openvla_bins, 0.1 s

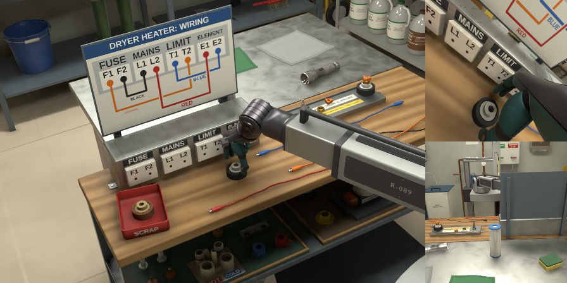R 64 55 1593, 9 82 56, -43 -48 77, 73, tips 15 2 122, 24 88 123, 6 92 123, -9 32 78, -18 32 70. Base. Camera 1000, -9 -82 -57

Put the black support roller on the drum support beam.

129 131 130 128 128 128 177 128 129 128 128 127 128 129 127 128 128 128 128 128 128 128 128 128 128
